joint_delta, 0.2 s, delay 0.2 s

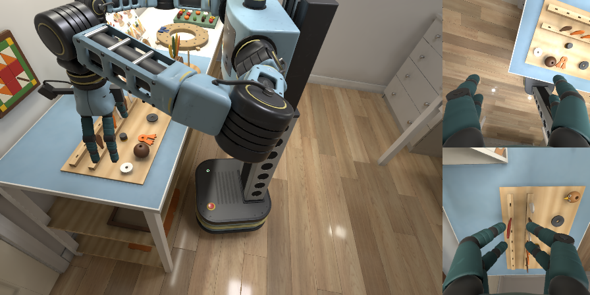R joints 85 27 -80 81 -94 93 68, 535 -92 954, 1 8 -100, -97 26 1, 31, tips 18 -24 131, 19 23 131, -19 23 131, -19 -23 131. L joints 141 70 -124 107 -71 99 -56, 420 344 1073, 0 0 -100, 0 -100 0, 112, tips 19 66 131, 19 -66 131, -19 -66 131, -19 66 131. Torso joints 669. Base. Camera 250 732 1468, -13 -64 -75, -99 11 8

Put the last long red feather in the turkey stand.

R511343466307471502466501t500500500i500500500m500500500r500499500 L500500500501501500501500 B500500500
